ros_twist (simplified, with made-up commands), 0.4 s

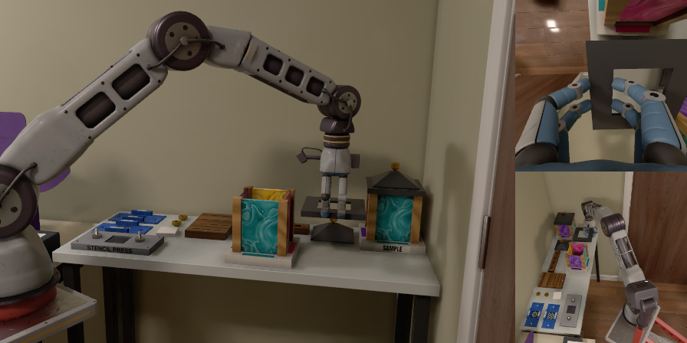R 852 -375 154, 0 0 -100, 91 41 0, 27, tips 19 -21 145, 18 22 146, -18 22 146, -18 -22 146. Base. Camera -138 -849 470, 80 56 -20, 57 -82 1

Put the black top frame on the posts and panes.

twist: {linear: {x: -0.014, y: 0.102, z: 0.100}, angular: {x: -0.01, y: -0.01, z: 0.87}}
gripper: {position: 0.012}
thumb: {thumb_x: 0.000, thumb_y: 0.000, thumb_z: 0.000}
index: {index_x: 0.000, index_y: 0.000, index_z: 0.000}
middle: {middle_x: 0.000, middle_y: 0.000, middle_z: 0.000}
ring: {ring_x: 0.000, ring_y: 0.000, ring_z: 0.000}
cmd_vel: {linear: {x: 0.000, y: 0.000}, angular: {z: 0.000}}
